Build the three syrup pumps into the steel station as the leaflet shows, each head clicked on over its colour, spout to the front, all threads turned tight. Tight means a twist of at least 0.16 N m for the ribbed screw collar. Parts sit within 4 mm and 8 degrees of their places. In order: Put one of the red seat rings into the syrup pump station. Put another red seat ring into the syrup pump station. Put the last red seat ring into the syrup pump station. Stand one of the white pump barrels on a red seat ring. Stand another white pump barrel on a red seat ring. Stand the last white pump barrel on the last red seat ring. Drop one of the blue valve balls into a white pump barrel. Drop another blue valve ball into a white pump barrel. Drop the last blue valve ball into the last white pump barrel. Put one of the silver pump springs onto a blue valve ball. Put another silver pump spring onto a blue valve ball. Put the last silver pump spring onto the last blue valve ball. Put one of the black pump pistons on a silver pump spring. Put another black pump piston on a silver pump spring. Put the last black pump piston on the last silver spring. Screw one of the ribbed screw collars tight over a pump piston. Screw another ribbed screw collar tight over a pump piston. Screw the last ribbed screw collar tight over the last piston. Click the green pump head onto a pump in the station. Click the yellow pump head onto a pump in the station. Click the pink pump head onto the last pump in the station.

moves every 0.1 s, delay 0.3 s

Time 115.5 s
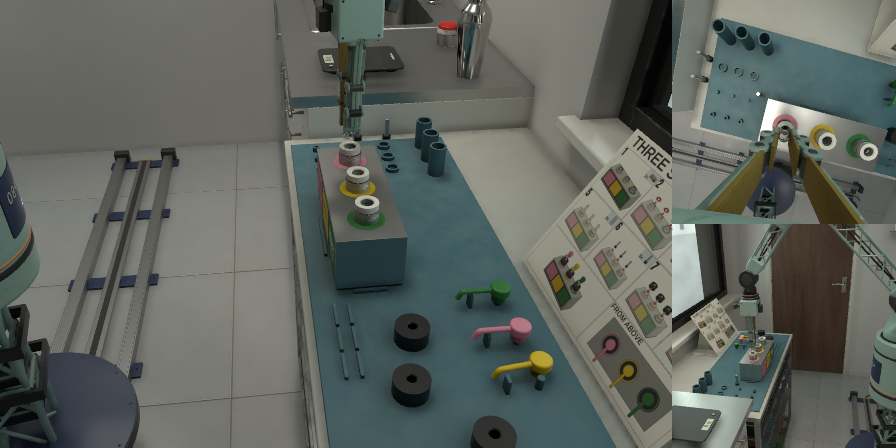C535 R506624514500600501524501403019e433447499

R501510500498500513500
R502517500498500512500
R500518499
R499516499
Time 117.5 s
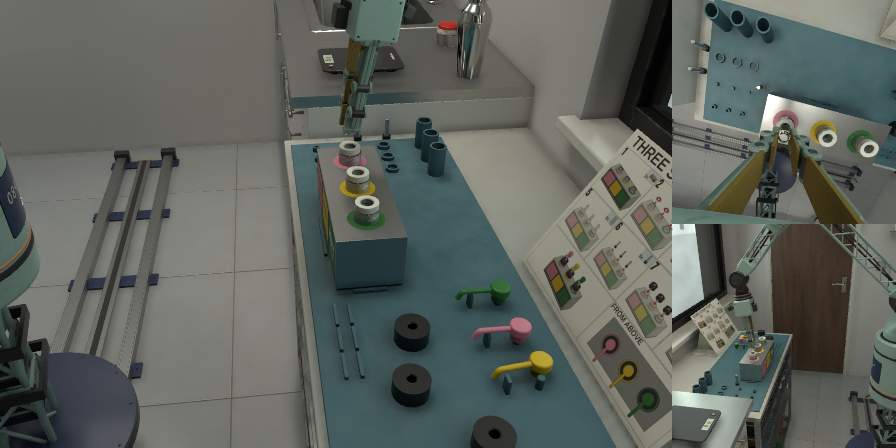C535 R506624514486599499523502403019e439453500

R499501497515487497500
R499502497516486495500
R500502497516485493500
R500502497514486491500
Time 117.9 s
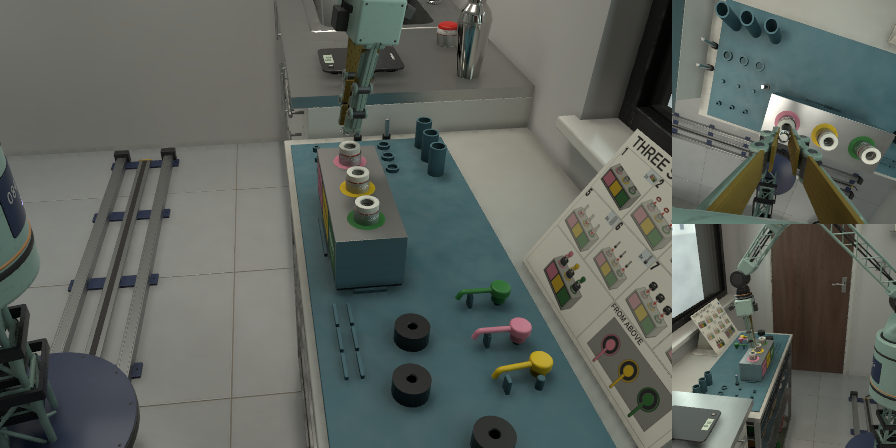C535 R506624513487599507534511407019e439452494

R499502498512487490500
R499503498510487489500
R499503498509488488500
R499503499506489488500
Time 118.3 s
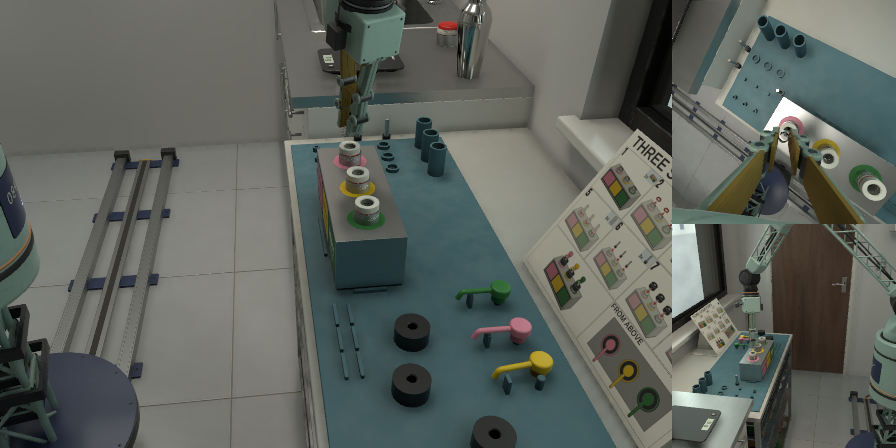C535 R506625512494597525555524420019e438450485

R499503500503490488500
R499503501502491488500
R499504500501491487500
R499504500499490487500
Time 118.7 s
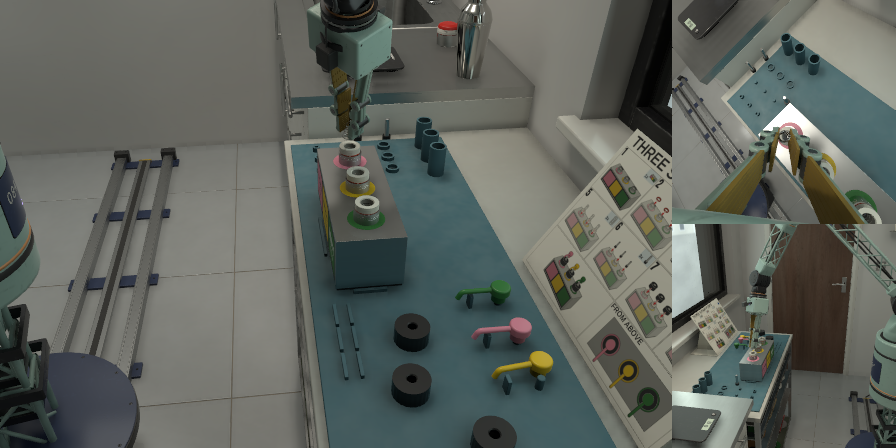C535 R506627512505594535572520434019e436448481

R499504500497491489500
R499503501497494493500
R499501500498498497500
hold
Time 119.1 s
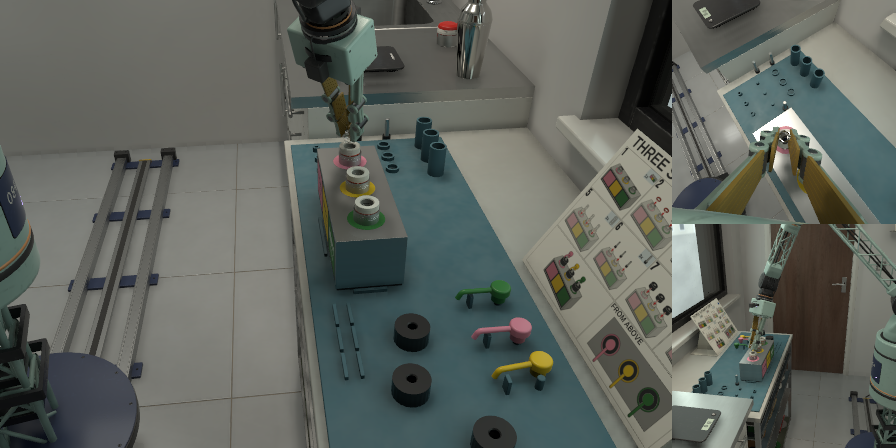C535 R505628512518591536583506445019e435447480

hold
hold
hold
hold
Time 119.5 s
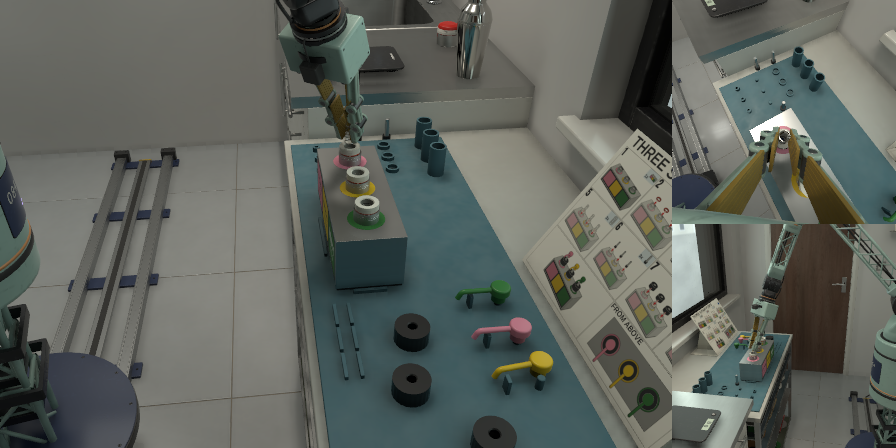C535 R505629512521592535585500448019e434446481

R500504501
R500508501
R501509500
R500506500500500499500
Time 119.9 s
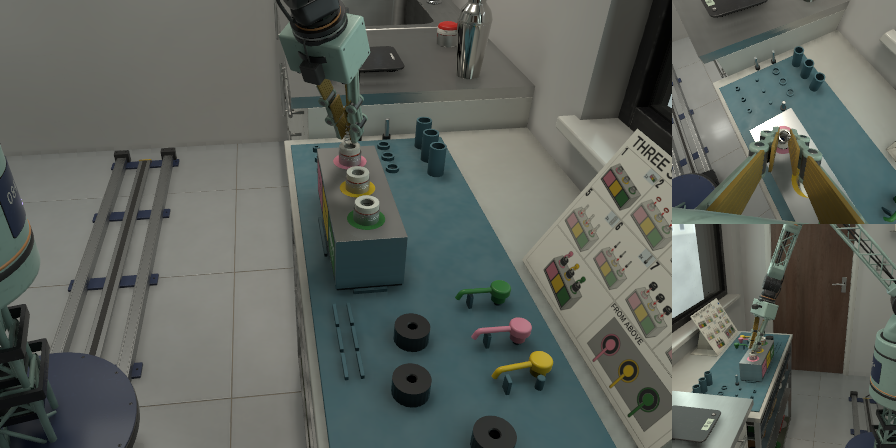C535 R505629512520592535585501448019e435446481

R500503500
hold
hold
R500500500500500500510
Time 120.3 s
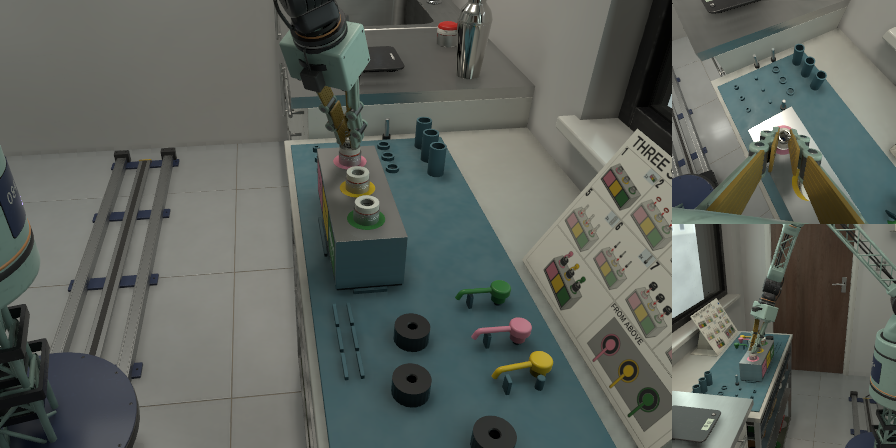C535 R505632512521591535585500448019e437448481

hold
hold
hold
hold
hold
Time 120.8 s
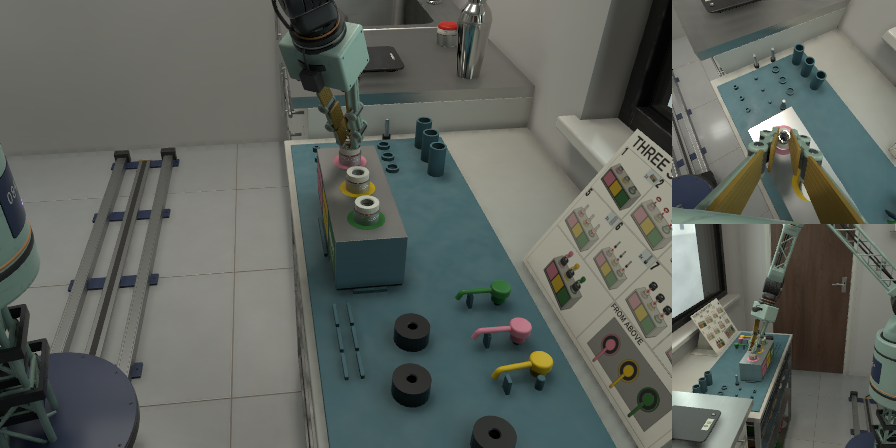C535 R505632512521591535585500448029e437448481

R501492510498497501495
R502485523497495501500
R504489539495492501500
R506499549493490501500
R506506555492488502500
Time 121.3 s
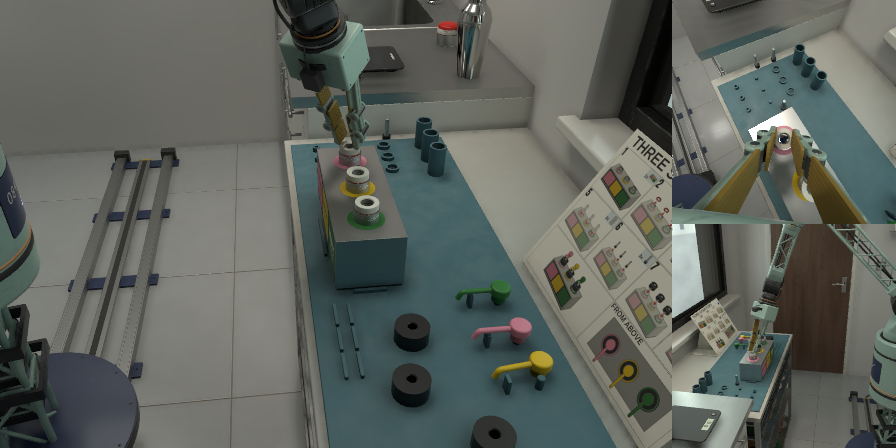C535 R506630515520592534587500450029e435446485

R506507555492487501500
R506509554492486501500
R506511554492486501500
R505511553492487501500
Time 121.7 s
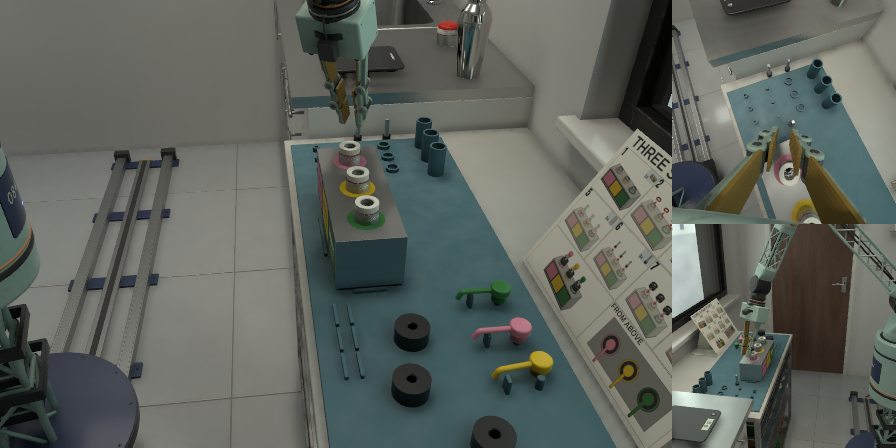C535 R508630536512596527594498465024e435450504

R506513552492487501500
R506516552492487501500
R506517552493487500500
R505519551494487500500
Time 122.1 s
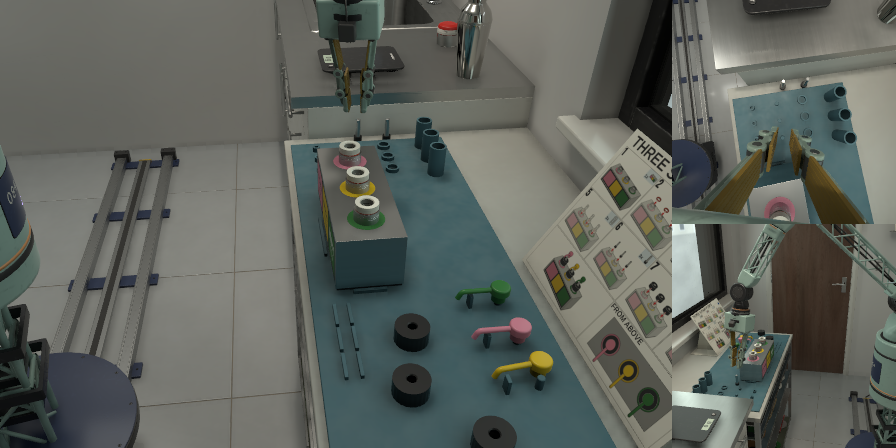C535 R510634559505599515599497486024e438459524

R505522548494489500500
R504525536495492500500
R502524523497494499500
R501517510500496499500
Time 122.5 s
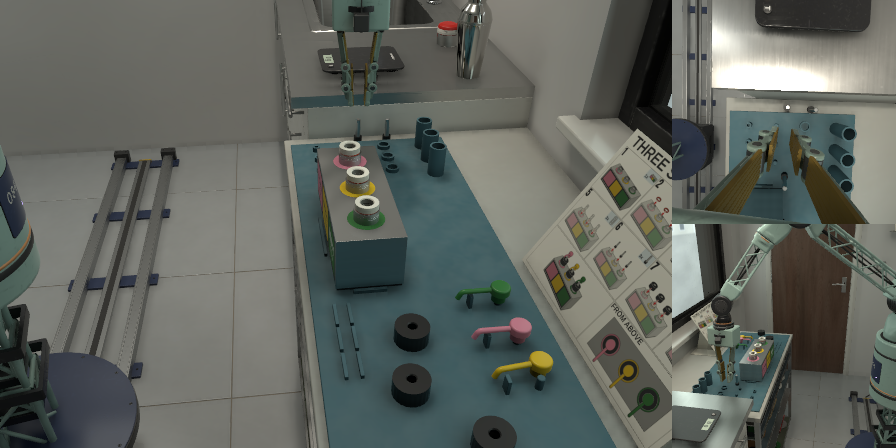C535 R513642582500600504600500506024e441474543

R501510503
hold
hold
hold
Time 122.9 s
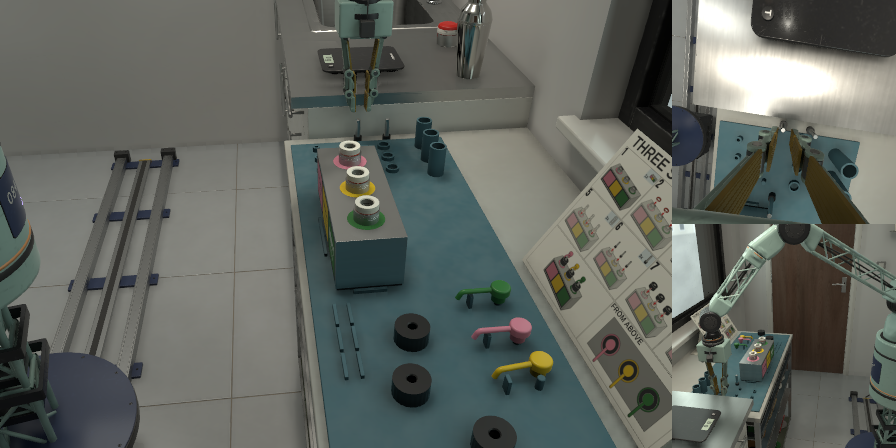C535 R514651591499600499599501514024e443482550

R500500500
hold
hold
hold
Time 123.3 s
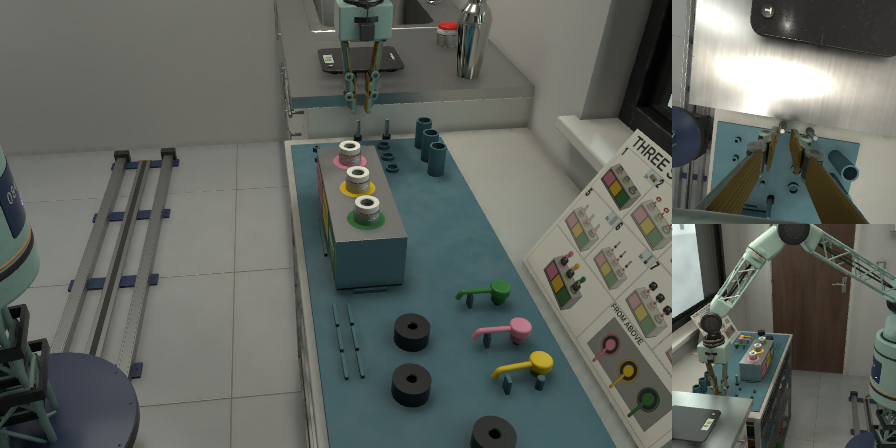C535 R514651591500600500599500514024e443481549

R498511501
R496521501
R497524501
R499519500
R500514500
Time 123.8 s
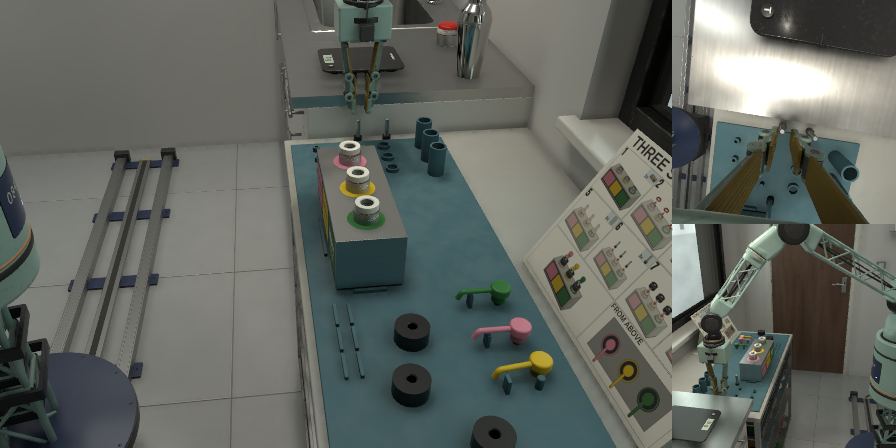C535 R513654591500600500599500514024e445484550

R500510500
R499504500
hold
hold
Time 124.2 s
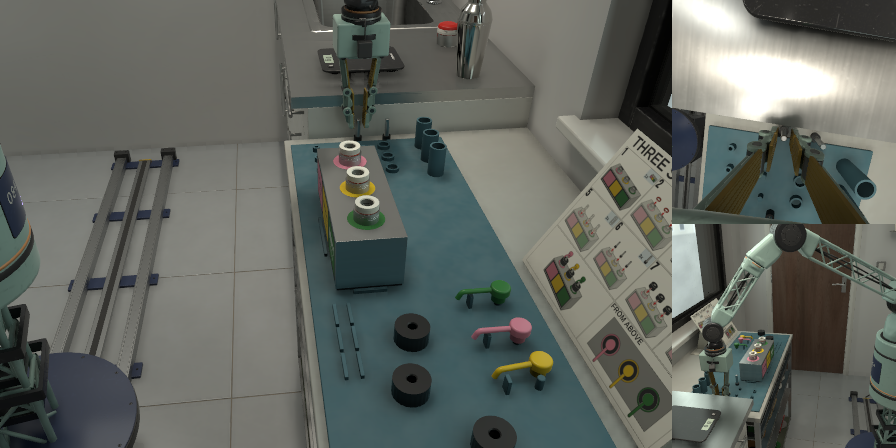C535 R513662591500600500599500514024e447488552

R500500500500501500476
hold
R500500500500500500500
hold
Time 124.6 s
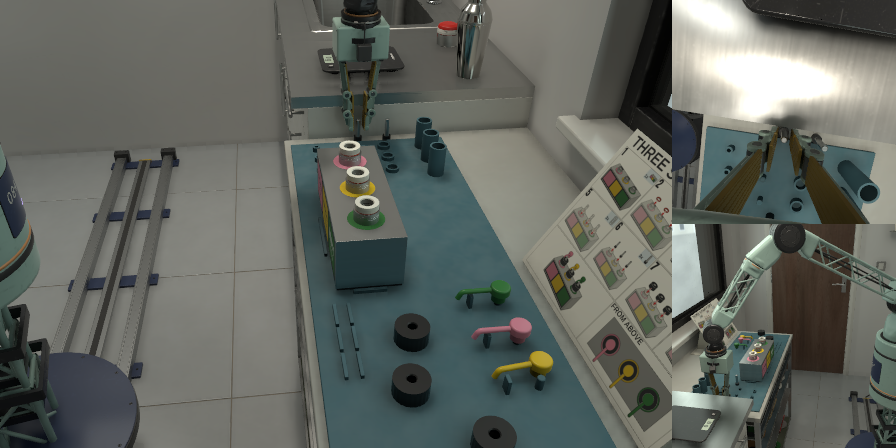C535 R513663591500600500599500514024e447489552

hold
hold
hold
hold
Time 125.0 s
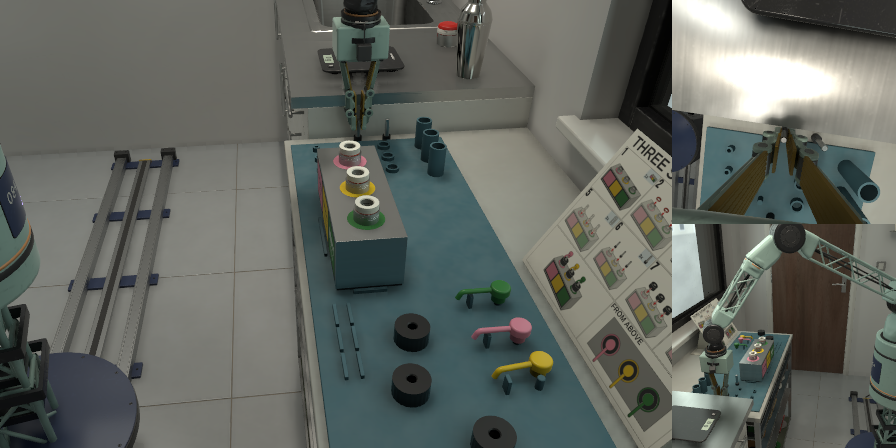C535 R513663591500600500599500513011e447489552

R500485497500503500500
R499469492500508500500
R498459479500514500500
R498462468500519501500
R497465460500522502500
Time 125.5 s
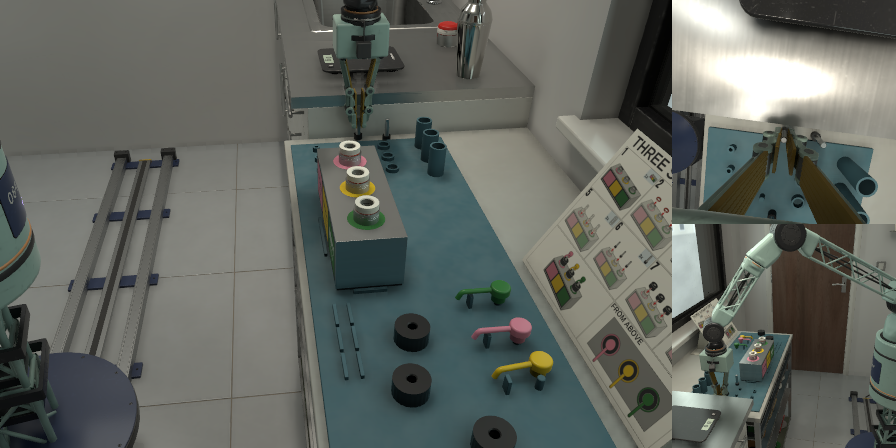C535 R512656589501600500600499507010e444483550

R496465457499524502500
R496468454498526501500
R496470453498526502500
R496472453499527502500
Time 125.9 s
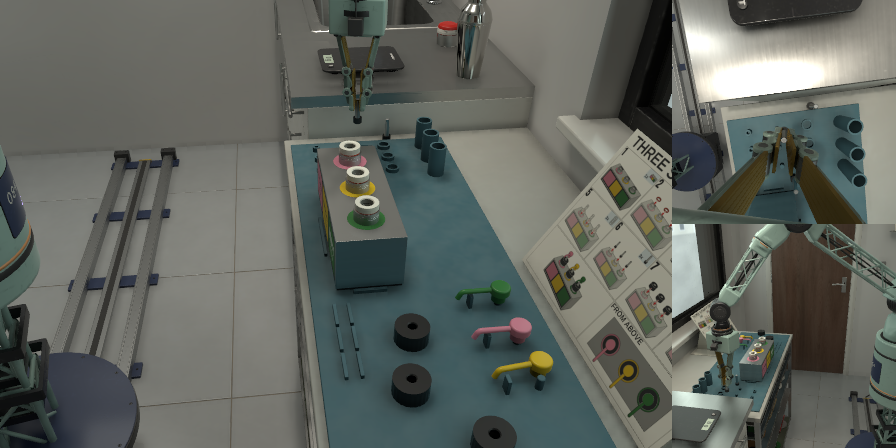C535 R511640574501600502597499476010e440468537

R497473453499527502500
R496474451499527501500
R496475450498526501500
R496477449498526501500
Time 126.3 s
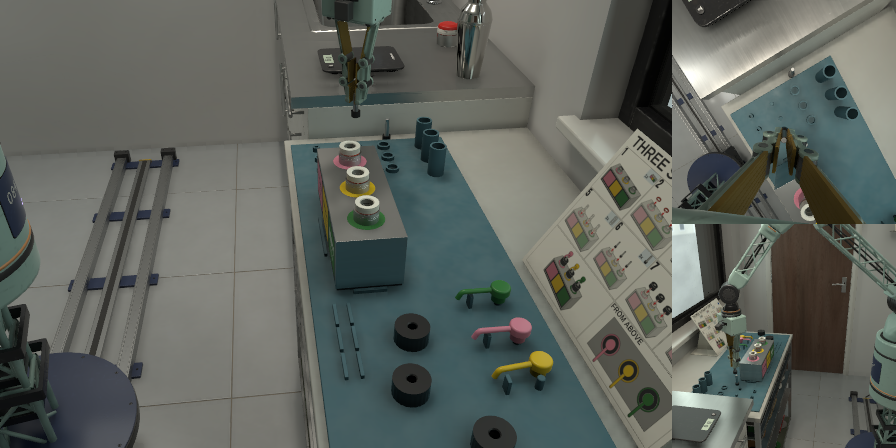C535 R509628554501600502579500439010e435455523

R496479449498525502500
R496482448499524502500
R497486450499522501500
R497497459499517501500
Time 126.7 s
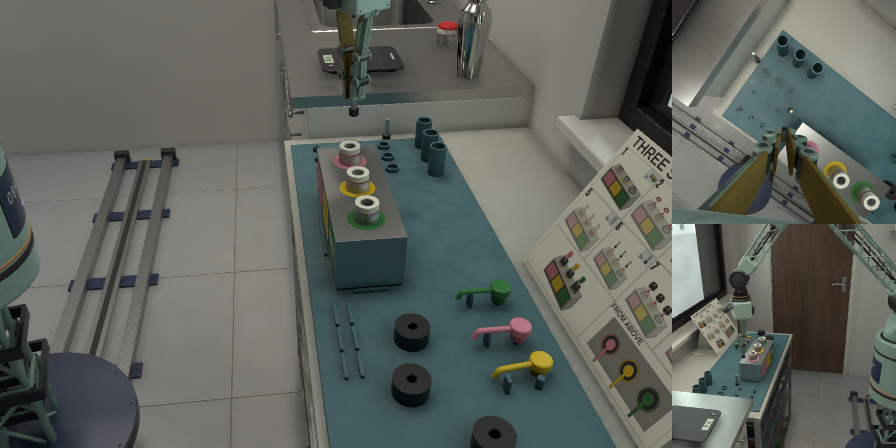C535 R507618532501600501550500414010e430446509

R498507472498512501500
R499511486
R499508496
R500503500
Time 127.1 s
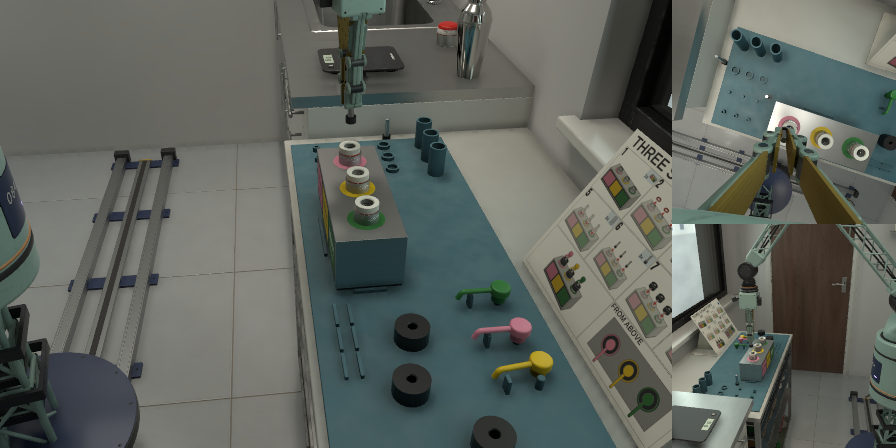C535 R506615514501600502526502403010e429443498

hold
R500501500
hold
hold
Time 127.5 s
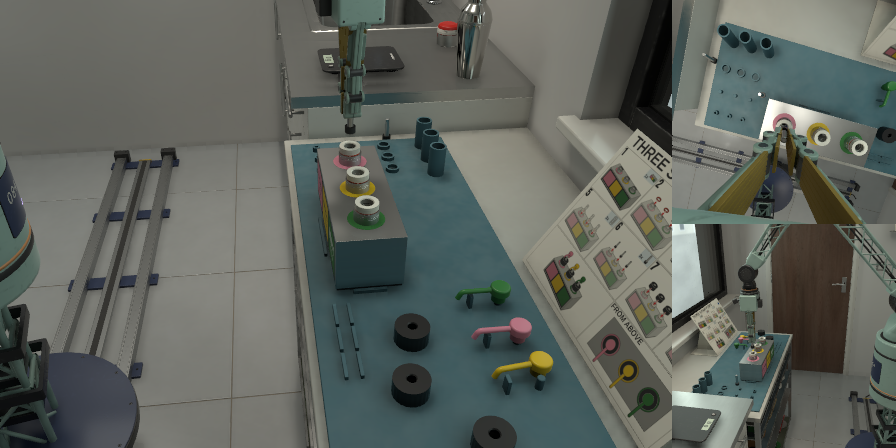C535 R506617513500600500525500403010e430444499

hold
R500508500
R500517500
R500522500
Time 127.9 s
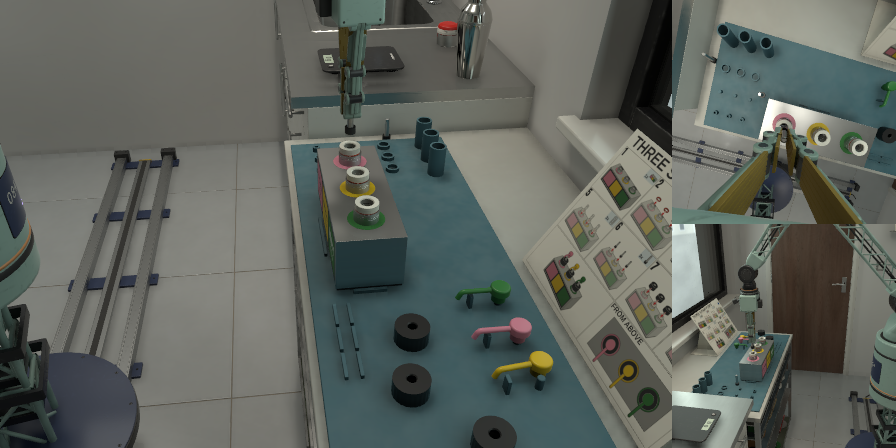C535 R506618513500600500525500403010e430444499

R500519500
R500514500
R500510500
hold
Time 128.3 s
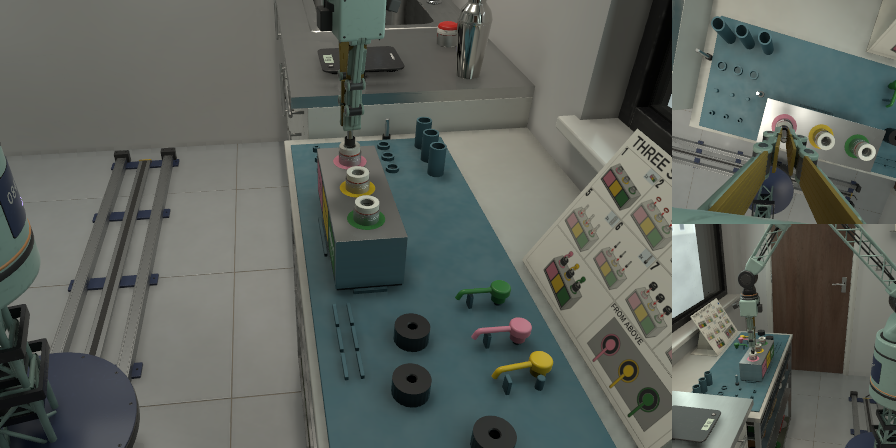C535 R506626513500600500525500403010e435448500

hold
R500500500
hold
R500500500501500500511
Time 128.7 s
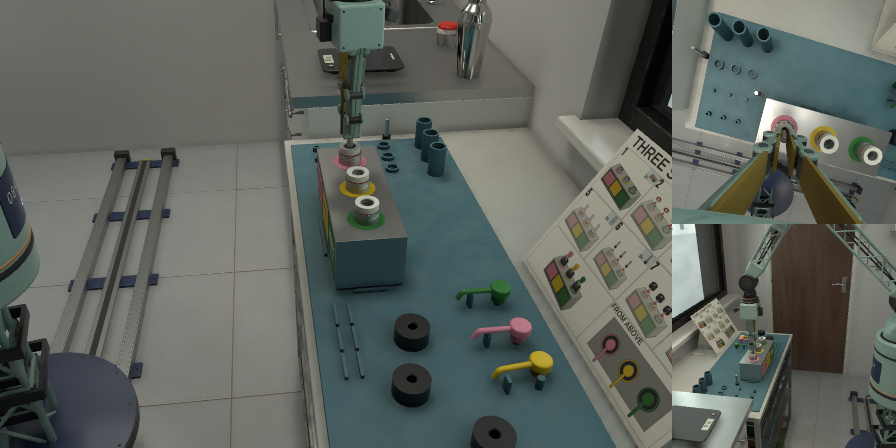C535 R506628513500600500525500403010e436449500

hold
R500499500
hold
hold
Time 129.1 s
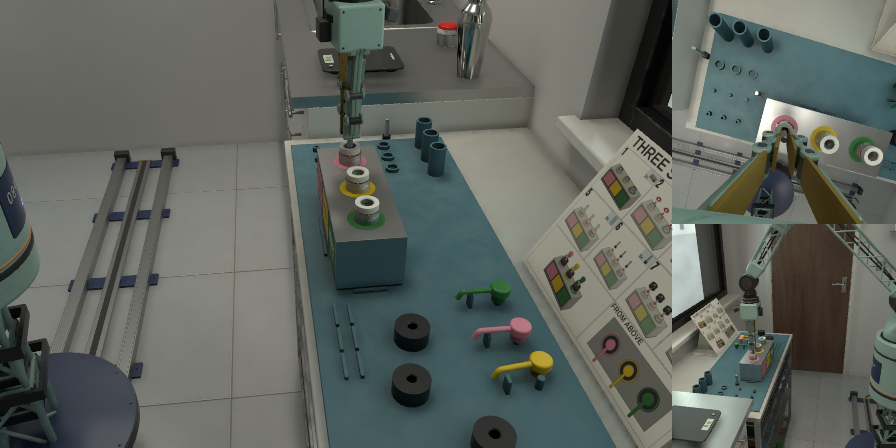C535 R506628513500600501525501403022e436449500

hold
R500486500
R502474504500497500503
R507479522500488500500
R514495542499480500500
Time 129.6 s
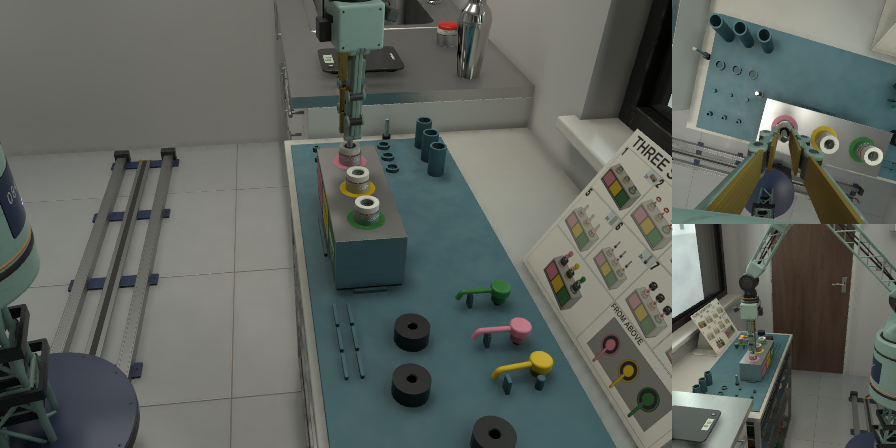C535 R506628513500600501525501403022e434448499

R517507551499474501500
R516510552500471500500
R517514551501469500500
R516515551501469500500
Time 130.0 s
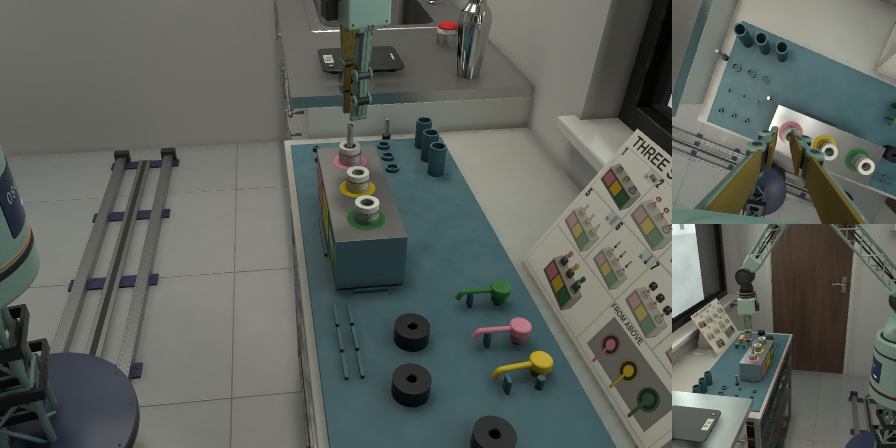C535 R510621526500600500545500411025e434449508

R516515550501469499500
R516517550501468498500
R516519550501469499500
R516520550502470499500
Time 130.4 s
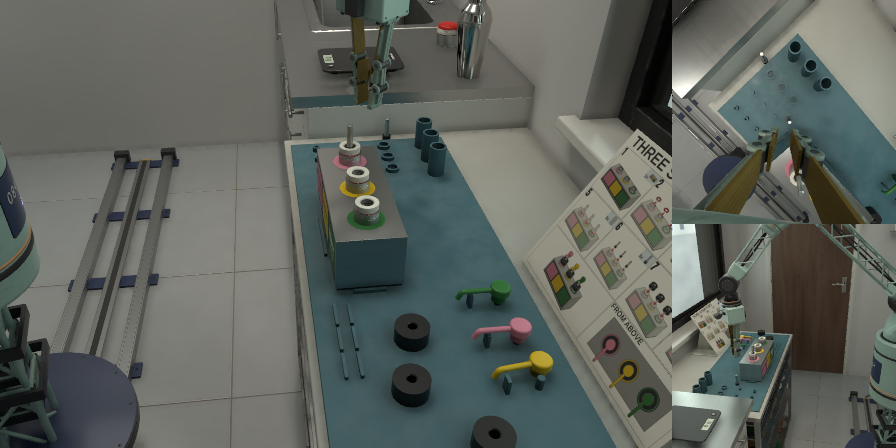C535 R517626547499600499580501440025e440460521

R516521549502473499500
R516522548502477498500
R516525547502486498500
R514527544502494498500
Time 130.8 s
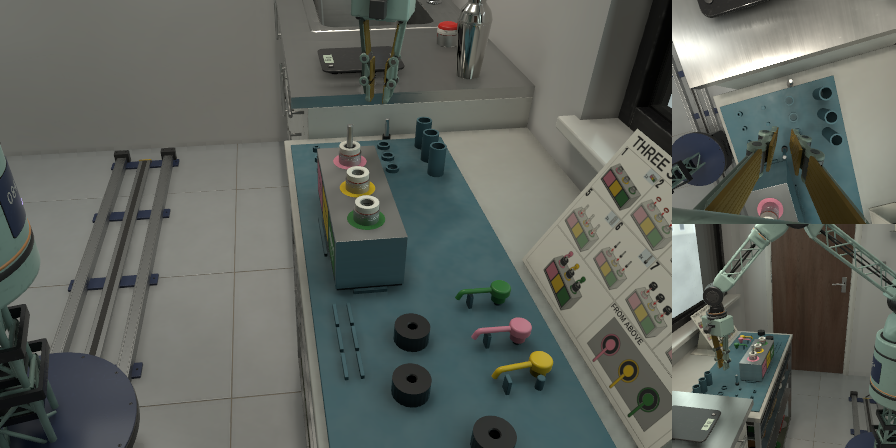C535 R524634569498600499598501482025e445473535

R511528533
R507526521
R503518509
R501511502
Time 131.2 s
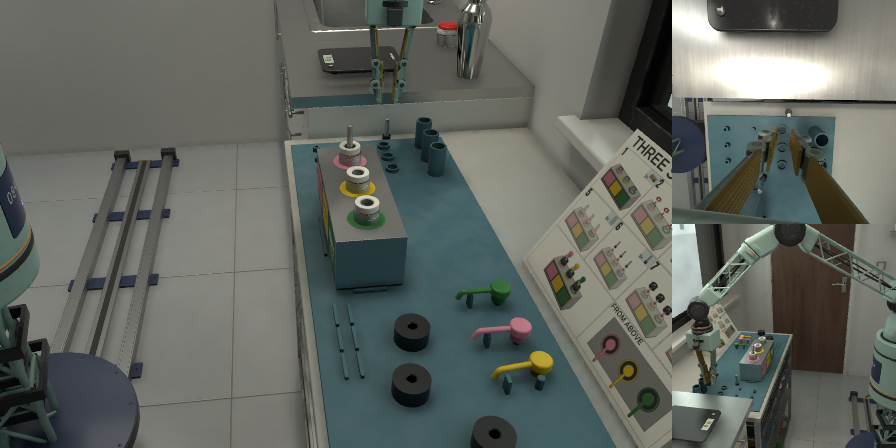C535 R530644588499600499600501500025e450489547

hold
hold
hold
hold
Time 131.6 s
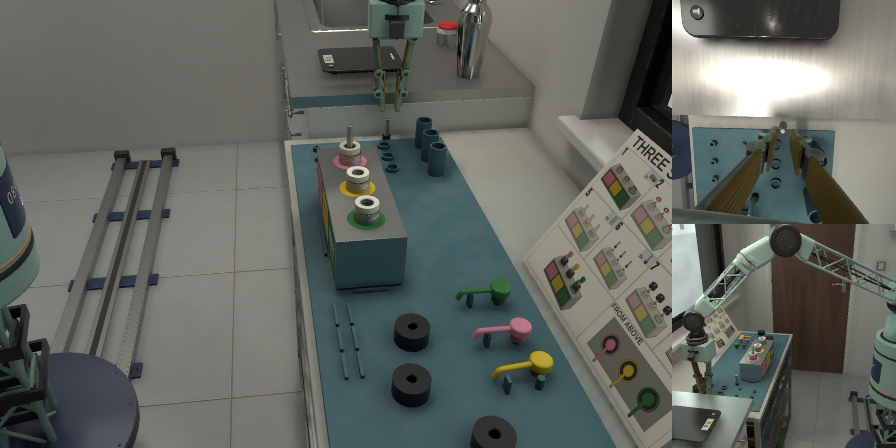C535 R532651592500600499600500500025e451493548

hold
R498511502
R497521503
R498525502
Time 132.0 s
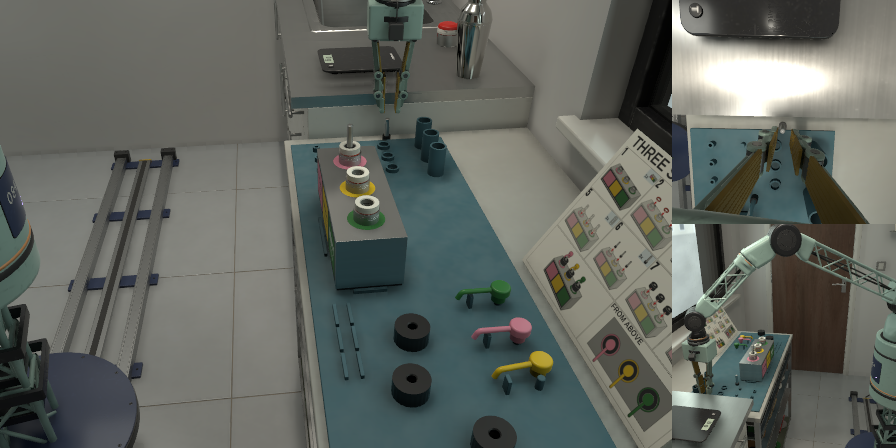C535 R532651592500600500600500500025e451492548

R499520500
R500513500500500500500
R500509500
R500505500
